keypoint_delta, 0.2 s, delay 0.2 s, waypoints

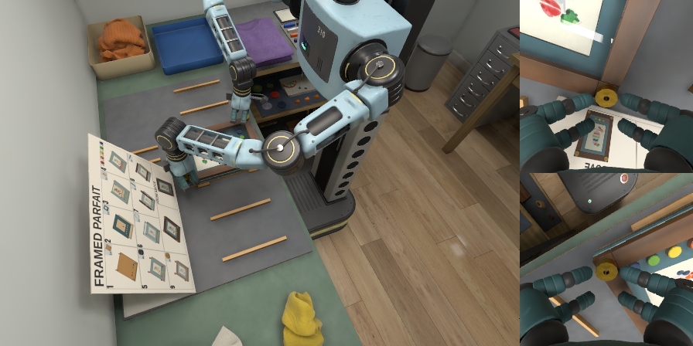R -76 802 760, -9 100 1, -13 0 -99, 30, tips 19 -23 109, 19 23 109, -19 22 109, -19 -22 109. L -251 801 487, -7 100 -5, 62 1 -79, 29, tips 19 23 109, 19 -22 109, -19 -22 109, -19 22 109. Base. Camera 1636, 0 84 54, 100 1 0

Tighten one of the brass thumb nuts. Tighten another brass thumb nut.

R499500498489500500512500491t500499500i500500500m500500500r500500499 L500500499512500504496500488t500501500i500499500m500500500r500500500 B500500500
